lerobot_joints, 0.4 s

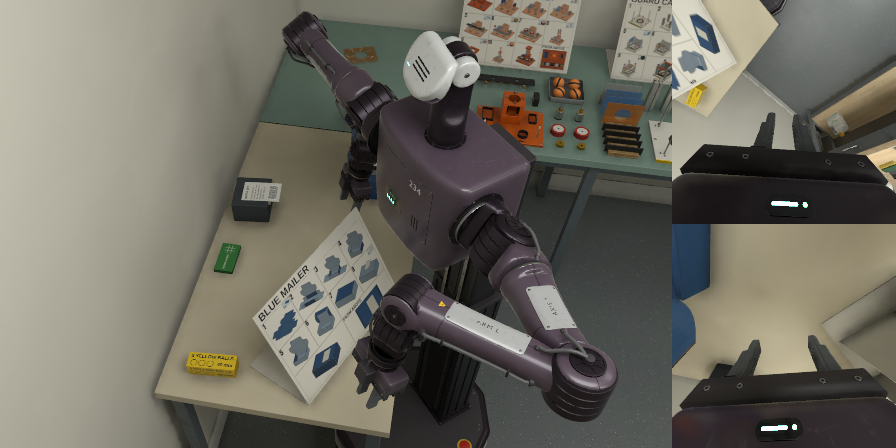R joints -23 98 -94 130 46 -26 78, 38 -375 952, 22 -5 -97, 19 98 -1, 68. L joints 119 73 -112 140 -82 -3 157, 370 251 1186, 24 0 -97, 0 100 0, 24. Torso joints 925. Base. Camera 720 734 2382, -33 -56 -76, -87 50 0
{"right_j1.pos": -22.9, "right_j2.pos": 97.6, "right_j3.pos": -94.2, "right_j4.pos": 129.5, "right_j5.pos": 45.6, "right_j6.pos": -26.4, "right_j7.pos": 78.0, "right_grip.pos": 62, "left_j1.pos": 119.1, "left_j2.pos": 72.6, "left_j3.pos": -111.8, "left_j4.pos": 140.1, "left_j5.pos": -81.6, "left_j6.pos": -2.8, "left_j7.pos": 156.7, "left_grip.pos": 22, "t1.pos": 925.3, "forward.pos": 0.0, "left.pos": 0.0, "turn_left.pos": 0.0}

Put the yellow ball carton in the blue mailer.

{"right_j1.pos": -8.0, "right_j2.pos": 107.1, "right_j3.pos": -76.4, "right_j4.pos": 129.7, "right_j5.pos": 7.5, "right_j6.pos": -21.0, "right_j7.pos": 77.6, "right_grip.pos": 62, "left_j1.pos": 119.2, "left_j2.pos": 72.7, "left_j3.pos": -111.7, "left_j4.pos": 140.4, "left_j5.pos": -81.7, "left_j6.pos": -2.6, "left_j7.pos": 156.8, "left_grip.pos": 22, "t1.pos": 924.8, "forward.pos": 0.1, "left.pos": 0.0, "turn_left.pos": 0.0}
